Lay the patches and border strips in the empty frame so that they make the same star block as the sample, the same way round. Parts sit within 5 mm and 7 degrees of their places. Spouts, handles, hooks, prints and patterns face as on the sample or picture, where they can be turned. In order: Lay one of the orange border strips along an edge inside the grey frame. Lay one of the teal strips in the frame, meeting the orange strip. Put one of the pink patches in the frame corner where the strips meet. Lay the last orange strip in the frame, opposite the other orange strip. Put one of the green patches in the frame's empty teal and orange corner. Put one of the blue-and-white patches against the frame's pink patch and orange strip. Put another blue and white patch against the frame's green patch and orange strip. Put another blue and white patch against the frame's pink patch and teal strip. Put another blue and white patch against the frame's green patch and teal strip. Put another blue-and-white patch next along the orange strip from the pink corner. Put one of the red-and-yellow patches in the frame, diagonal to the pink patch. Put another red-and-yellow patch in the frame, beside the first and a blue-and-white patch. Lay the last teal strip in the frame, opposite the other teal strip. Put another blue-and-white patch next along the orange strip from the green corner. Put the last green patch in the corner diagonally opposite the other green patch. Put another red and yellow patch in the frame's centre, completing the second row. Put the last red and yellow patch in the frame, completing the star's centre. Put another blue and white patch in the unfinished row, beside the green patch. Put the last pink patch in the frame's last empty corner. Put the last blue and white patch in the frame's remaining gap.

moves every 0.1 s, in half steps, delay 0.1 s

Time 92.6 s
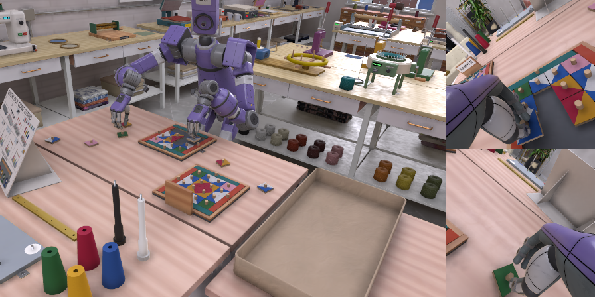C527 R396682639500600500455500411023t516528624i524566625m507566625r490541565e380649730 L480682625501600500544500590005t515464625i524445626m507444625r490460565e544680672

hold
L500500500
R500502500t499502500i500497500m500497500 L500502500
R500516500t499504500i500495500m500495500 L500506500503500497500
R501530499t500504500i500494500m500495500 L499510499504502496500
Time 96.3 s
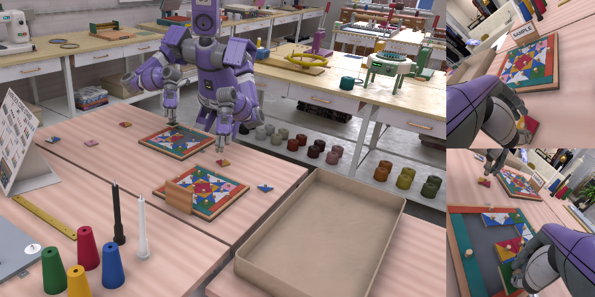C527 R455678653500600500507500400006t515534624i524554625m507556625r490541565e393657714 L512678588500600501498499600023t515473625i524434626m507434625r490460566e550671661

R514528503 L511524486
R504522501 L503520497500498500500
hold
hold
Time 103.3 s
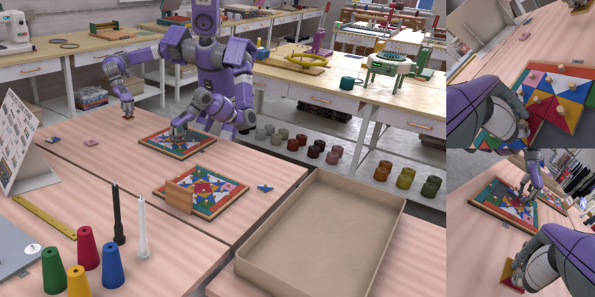C527 R401678663500600500569500427006t515536624i524555626m506557625r490541565e371638751 L464685621501600499590499543018t515469625i524437626m507435625r490460565e540675663

R554500475500498500500 L511466492500496500500m500499500
R554500475t500501500 L525468477500490500500
R554500475e508508463 L547474459500480500500
R555500476e508506463 L564486442500472500500
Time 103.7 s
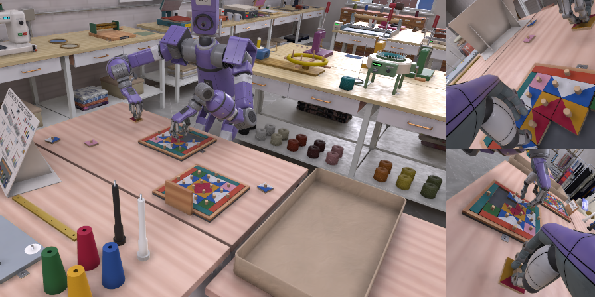C527 R412678658500600500569500428006t515536624i524555626m506557625r490541565e373640743 L469679617501600499587499549023t515472624i524434626m507434625r490460566e541672660

R555500476499498499500 L575494434500466500500
R555502476 L581500431500466500500
R551500475500498500500 L579500429497466500500
R551498475 L578500431497466500500
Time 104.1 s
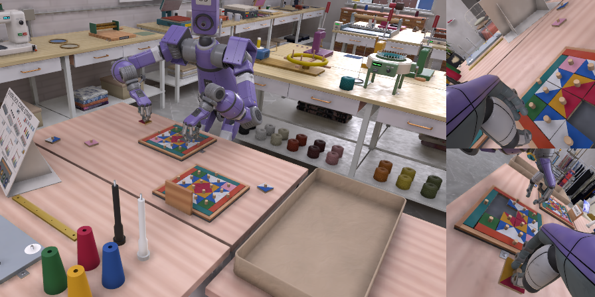C527 R422678654500600500570500429006t515536624i524555626m506557625r490541565e375643735 L483678605501600500575499566023t515472624i524434626m507434625r490460566e549670660

R554500475500498500500 L579500429500466500500
R555500476 L579500429500466500500
R552500476 L578500431500466500500
R552500476 L579500432499464499500
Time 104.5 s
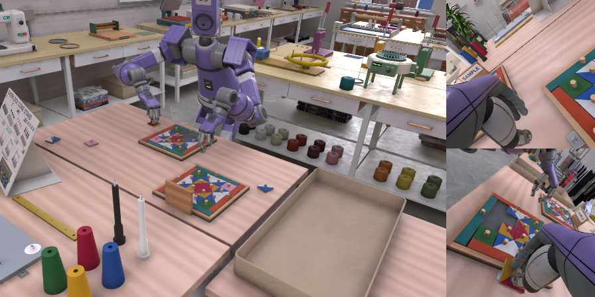C527 R435678648500600500571500429006t515536624i524555626m506557625r490541565e380645725 L502678588501600500554499584023t515472624i524434626m507434625r490460566e554667658

R554500475500498500500 L579500429497464500500
R555500476 L579500429497466500500
R554500477 L578500431500466500500
R552500476497498500500 L579500432500466500500
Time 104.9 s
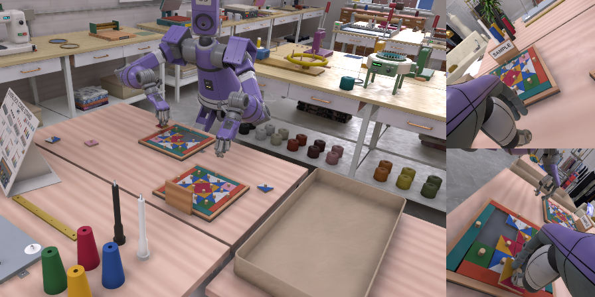C527 R445678643500600501572500430006t515536624i524555626m506557625r490541565e386647716 L517678575501600500534500594023t515472624i524434626m507434625r490460566e556663655

R554498475 L579498429499466499500
R554500475500498500500e531496458 L579500429499466499500
R554500475 L579500429497466500500
R552500476 L578500431497466500500
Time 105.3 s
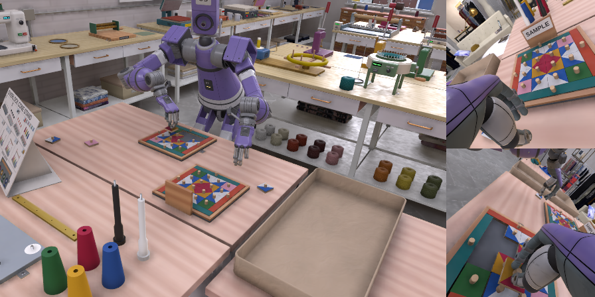C527 R456678638500600500572500431006t515536624i524555626m506557625r490541565e392646707 L533678561500600500510500600023t515472624i524434626m507434625r490460566e556656650

R554500477 L578500431499466499500
R552500476499498499500 L576500429500466500500
R544504479 L565502441499472501500
R533510484 L547506456499478499500
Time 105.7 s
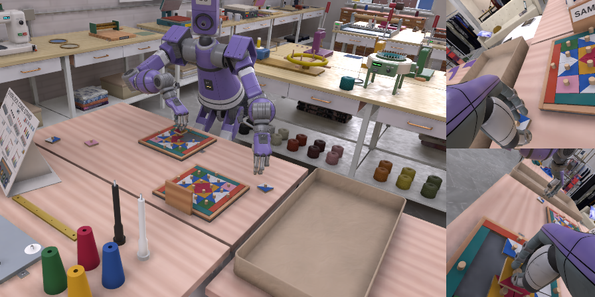C527 R468678633500600500573500432006t515536624i524555626m506557625r490541565e400647700 L551678545499600501484499599023t515472624i524434626m507434625r490460566e552645642

R520520492 L527516473497486497500
R508528497 L510524487
R501522499 L503520497
hold
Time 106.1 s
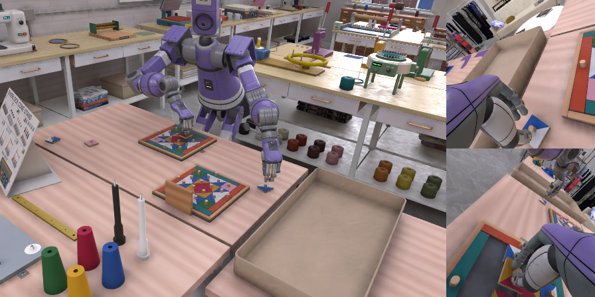C527 R471682631500600500573500432006t515536624i524555626m506557625r490541565e402649700 L555682542500600500477500597023t515472624i524434626m507434625r490460566e550642640

L499500499500500500500
hold
hold
R499506501497496503500 L500516500t500497500i500504499m500503500
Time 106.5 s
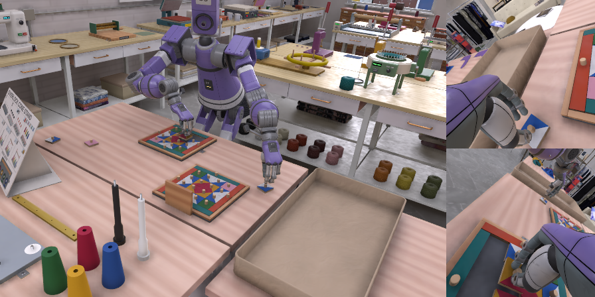C527 R471683631500600500573499432006t515536624i524555626m506557625r490541565e402649700 L555682542500600500477500597023t515472624i524434626m507434625r490460566e549641640

R500510503496494504500 L500530500t500495500i500506499m500505500
R501514501 L500534500i500506500m500505500
R500514500 L500524500t500496500i500504500m500505500
R499514499 L500514500t500496500i500504500m500505500
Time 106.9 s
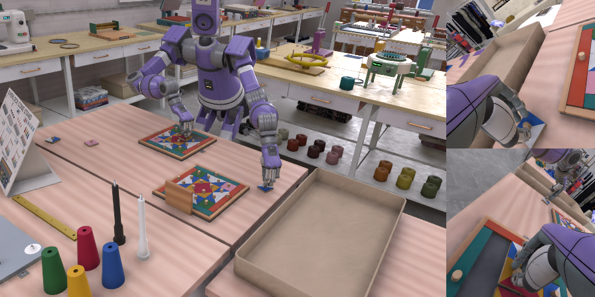C527 R471685632499600498575500434006t515536624i524555626m506557625r490541565e402650700 L555687542500600500477500597013t515468624i524440625m507439625r490460566e549643640

R497510497 L500506500i500505500m500505500
R499508496 Lt500496500i500505500m500505500
Lt500498500i500505500m500505500
R500502500 Lt501500500i500504500m500501500
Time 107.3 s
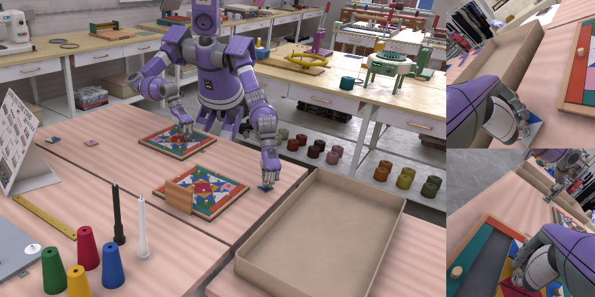C527 R470687631499600498575500434006t515536624i524555626m506557625r490541565e403651701 L555689542500600500477500597005t515465624i524445626m507444626r490460566e549643640

Rt500501500 Lt500499500i499500500m500501499
Lt500498499r500500499
L500502500
L500498500
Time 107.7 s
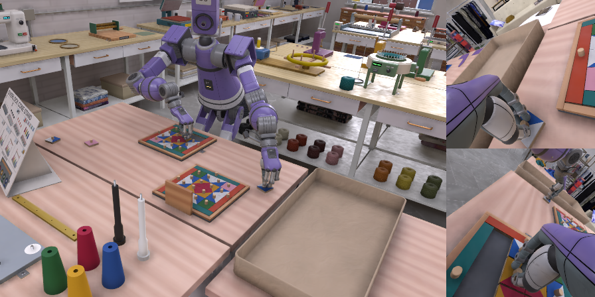C527 R470687631499600498575500434006t515536624i524555626m506557625r490541565e403651701 L555689542500600500477500597006t515466624i523445626m507445626r490460565e549643640

Ri500499500 L500484500
Rt500499500i500501500m500501500 L499466501
R500498500t500498500i500502500m500502500 L490454513500504500500
R500496500t500497500i500503500m500503500 L477454525500510500500
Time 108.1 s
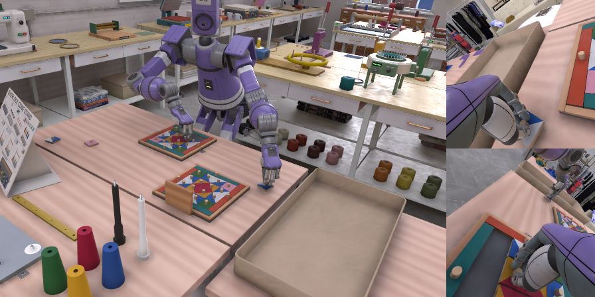C527 R470687631499600498575500434008t515535624i524556626m506558625r490541565e403651701 L554683543500600499478501598006t515465624i523445626m507445626r490460565e550643641

R500494500t500497500i500504500m500503500 L460468548500516500500
R500492500t500493500i500509500m500507500r500500501 L446482568500524500500
R500484500t500495500 L435494582501528501500
R497472500 L431498586501530501500
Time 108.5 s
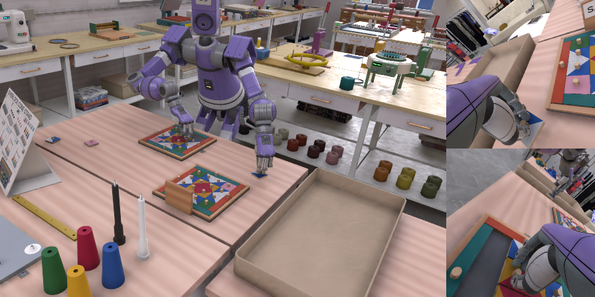C527 R470685631499600498575500434021t514529624i524564626m506565625r490541565e402650700 L544678555500600499493501600006t515465624i523445626m507445626r490460565e556655649

R484466496500504500500 L429500588503532500500
R466466494500510500500 L429502585503532500500
R438474489500516500500 L429502585501530501500
R412484483501524499500 L428502586501530501500
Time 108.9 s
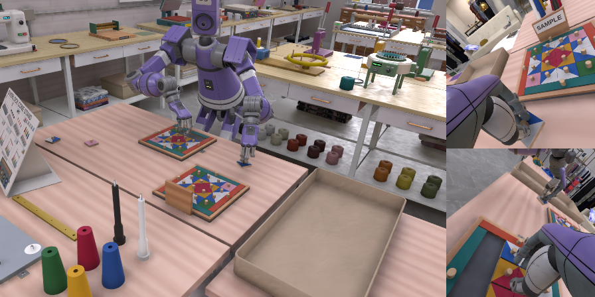C527 R466679630499600498572499430023t515528624i524566626m506566625r490541565e399647701 L531678571501600499513501599006t515465624i523445626m507445626r490460565e560664658

R394496482501528499500e455486534 L428500586501532501500
R391500482500530500500 L429502585503532500500
R390500480500530500500 L431502586503530500500
R391500479500530500500 L429502585501530501500
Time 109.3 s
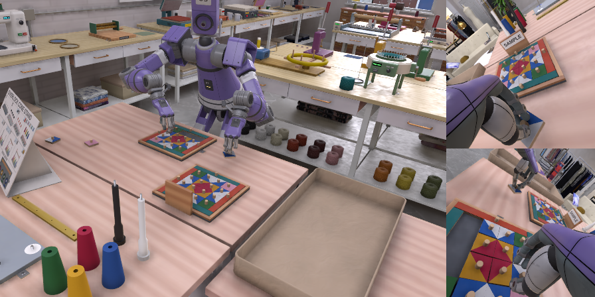C527 R441678626499600499554499416023t515528624i524566626m506566625r490541565e390645708 L514678591500600499536501593006t515465624i523445626m507445626r490460565e561669664

R390500480500530500500 L429502585501532501500
R390500480500530500500 L428500586503532500500
R393500480499530499500 L429500585503530500500
R388500479500530500500 L429500585501530501500
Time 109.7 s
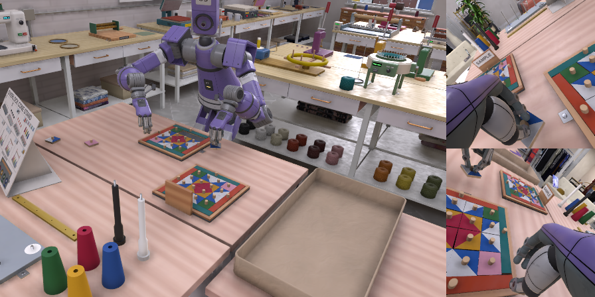C527 R421678622499600499537499407023t515528624i524566626m506566625r490541565e386643713 L501678606500600499554500584006t515465624i523445626m507445626r490460565e559673668

R390500480500530500500 L429500585501530501500
R390498480500530500500 L428500586501532501500
R391500482500530500500e492480500 L429500585500530500500
R391500479500530500500 L431500583500530500500
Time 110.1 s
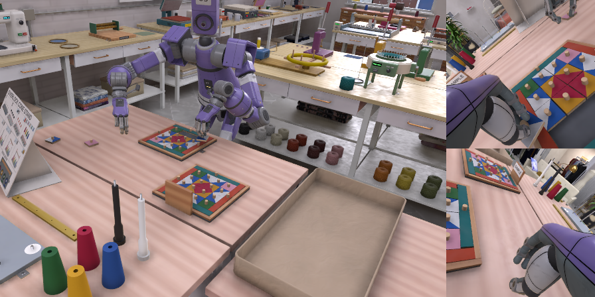C527 R398678618500600500516500401023t515528624i524566626m506566625r490541565e384640714 L487678624500600499571501570006t515465624i523445626m507445626r490460565e554676669

R390500480500530500500 L429500585503530500500
R393502480500528500500 L431502583503530500500
R409504483501524501500 L442504569501526501500
R434508487501518501500 L458508551500520500500e469514511
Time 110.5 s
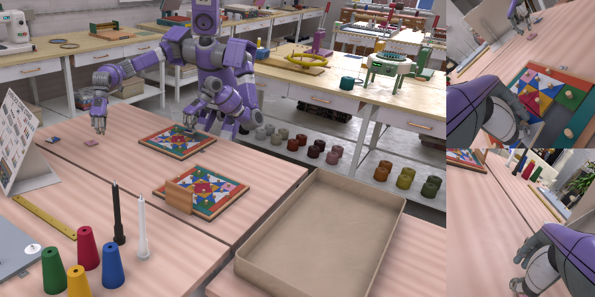C527 R375678614501600500496500400023t515528624i524566626m506566625r490541565e385636710 L472678642500600500584500554006t515465624i523445626m507445626r490460565e546679669

R463518492499512501500 L476520530e486514517
R482524496 L487528516501506501500
R496520499 L496522504
R499506499
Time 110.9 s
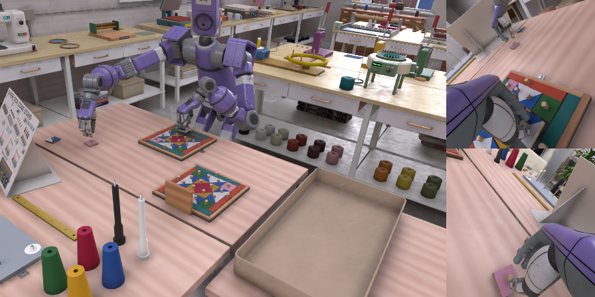C527 R368682612501600500488500401023t515528624i524566626m506566625r490541565e387637708 L467682647500600500588500547006t515465624i523445626m507445626r490460565e545681673

R500502500
hold
R500502500t500503500i500496500m500497500
R500516500t500506500i500493500m500495500 L500504500500504503500
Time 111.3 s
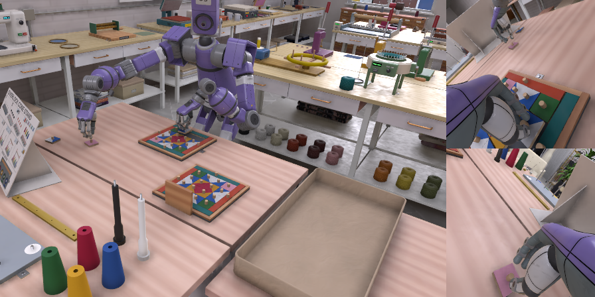C527 R368682612500600500489500401022t515528624i524565626m506566625r490541565e387637708 L467683647499600500588500547006t515465624i523445626m507445626r490460565e545681673

R500530500 L501510499500506503500
R500532500501500501500t500505500i500493499m501495500 L501514499500504503500
R500524500t500505500i500493500m501495500 L500516500
R500514500t500505500i500494500m500495500 L499514501
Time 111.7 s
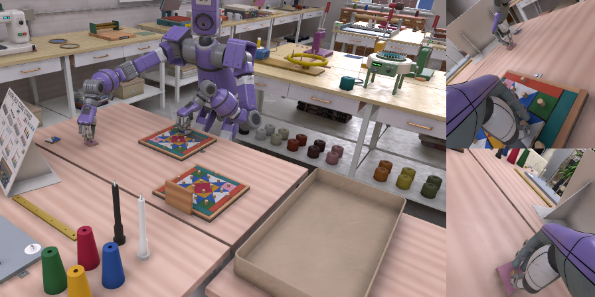C527 R368688612500600500489500401006t515536625i524556626m507558625r490541565e388639708 L467686647498600500589502545006t515465624i523445626m507445626r490460565e548681675

R500508500t500505500i500496500m500495500 L499510501
Rt501500500i500500499m500495500 L497508500
Rt501503499i499496499m500499499 L497506500
hold
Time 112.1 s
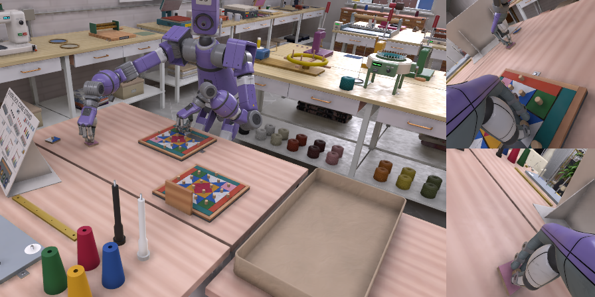C527 R368689612500600500489500401004t515536625i524554626m507556625r490541565e388639708 L467687647498600500589502545006t515466624i523445626m507445625r490460565e548682676

Rr500500499 L500502500
Ri500497499
hold
R500500500 Lt500499500
R500484500 Lm499500500
R501466501 L500500500t500501500i500499500m500499500
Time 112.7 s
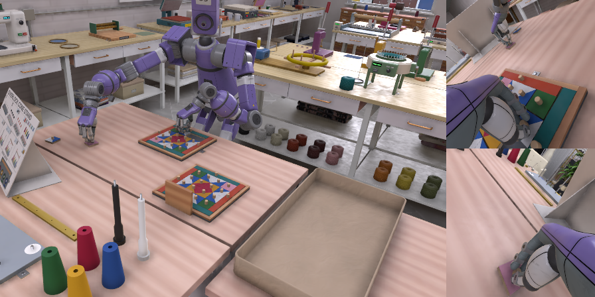C527 R368688612500600501489501401004t515536625i525554626m506556625r490541565e388639708 L467687647498600500589502545006t515466624i523445626m507445625r490460565e548682676

R510452501 L500498500t500501500i500498500m500498500
R521454504 L500496500t500502500i500497500m501497500
R538466507 L500496500t500503500i500497500m500497500
R552480510500498500500 L500492500t500506500i500492500m500493500
